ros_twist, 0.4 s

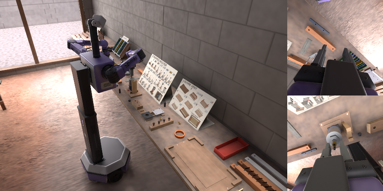R 435 114 221, 0 0 -100, -28 -96 0, 30. L 330 501 252, 0 0 -100, -43 90 0, 52. Base. Camera -500 -1548 1131, 46 71 -52, 84 -55 -1

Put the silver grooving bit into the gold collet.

right_twist: {linear: {x: -0.053, y: -0.193, z: -0.018}, angular: {x: 0.00, y: 0.00, z: 0.00}}
right_gripper: {position: 0.030}
left_twist: {linear: {x: 0.000, y: 0.000, z: 0.000}, angular: {x: 0.00, y: 0.00, z: 0.00}}
left_gripper: {position: 0.052}
cmd_vel: {linear: {x: 0.000, y: 0.000}, angular: {z: 0.000}}
